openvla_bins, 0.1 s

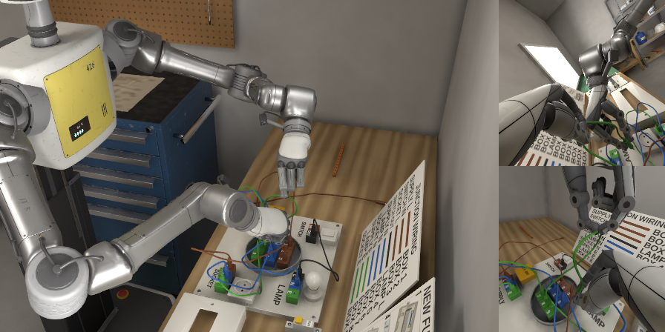R 43 168 1211, -7 53 84, 99 -8 13, 0, tips 17 38 134, 18 59 136, 7 48 70, -11 45 61. L 84 70 1152, -2 97 25, 14 -24 96, 0, tips 19 -46 123, 20 -58 124, 7 -49 67, -11 -47 60. Base. Camera 966, -3 -83 -56

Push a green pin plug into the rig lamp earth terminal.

138 131 116 127 140 135 0 128 128 128 128 128 128 128 129 127 128 128 128 138 132 127 128 128 128 1 128 128 129 128 128 128 128 128 128 128 128 128 128 128 128
